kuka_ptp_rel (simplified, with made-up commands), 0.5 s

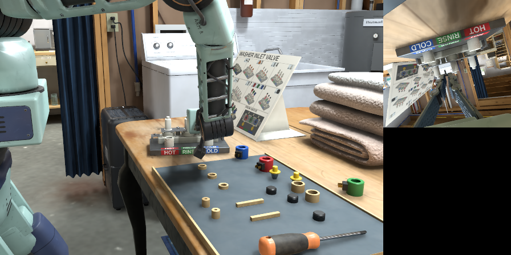R joints 35 78 37 107 70 44 10, 497 260 862, 18 97 -18, -98 19 1, 8. Torso joints 374. Camera 160 -765 1112, 28 93 -25, 96 -29 0

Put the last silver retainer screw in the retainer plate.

PTP_REL {A1 -0.12, A2 0.48, A3 -0.16, A4 -0.31, A5 -0.07, A6 0.01, A7 -0.21}
GRIP(5.3)
